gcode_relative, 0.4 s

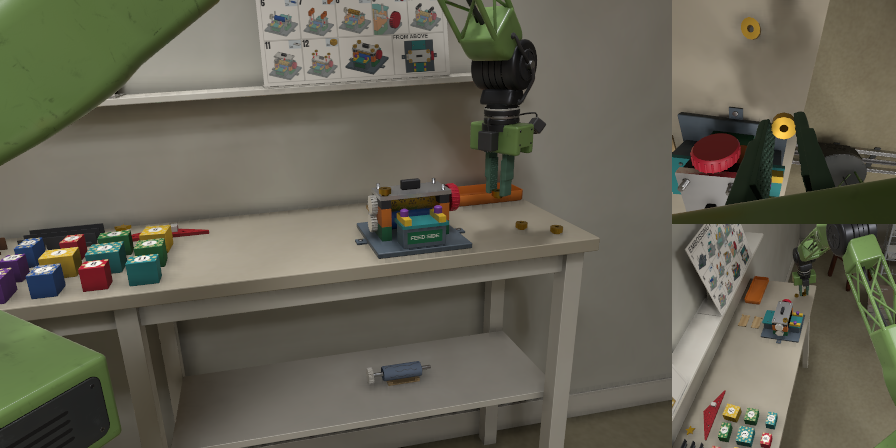R 965 -218 98, 0 0 -100, -41 -91 0, 23. Base. Camera -22 -497 382, 79 53 -32, 54 -84 -5

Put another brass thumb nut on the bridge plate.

G91 G1 X-14.7 Y48.7 Z35.8 A0.4 B-0.5 C33.0 S0.0
